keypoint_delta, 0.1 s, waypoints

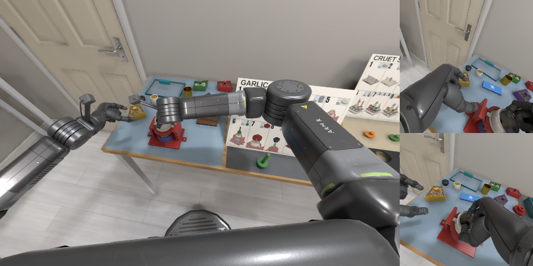R -164 472 408, -39 92 3, 9 0 100, 9, tips 18 29 106, 18 62 108, 7 44 68, -10 41 61, -22 40 55. L -293 437 422, 60 63 50, 64 0 -77, 43, tips 15 -4 124, 15 -81 125, 6 -44 74, -10 -40 66, -21 -39 60. Base. Head -5 53. Camera 598, 0 81 59, 100 0 0

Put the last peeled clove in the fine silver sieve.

R509470499500500489504500515t498491502i498508500m500500505r500500502l500499504 L520500470495500506505500494t500495500i500503500m500500499r500500500l500500500 B500500500 E502500
